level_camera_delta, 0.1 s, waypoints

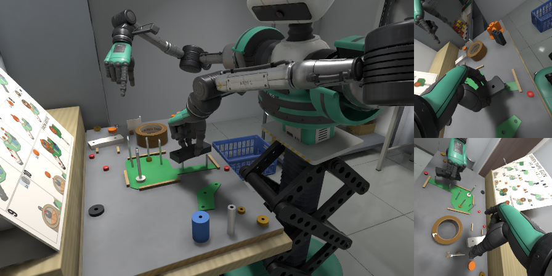R -256 228 851, 0 100 0, 0 0 -100, 72, tips 15 -12 123, 16 106 124, 6 44 75, -10 40 66, -21 39 60. L -43 337 641, -1 100 0, 60 1 -80, 32, tips 15 -23 124, 24 -69 125, 6 -69 125, -10 -43 56, -22 -42 51. Base. Camera 440, 0 43 90, 100 1 0

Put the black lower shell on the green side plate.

R499501500500500501499t500500500i500500500m500500500r500501501l500500500 L510500520500531500486t502476493i499513497m499512496r500501500l500500500 B500500500
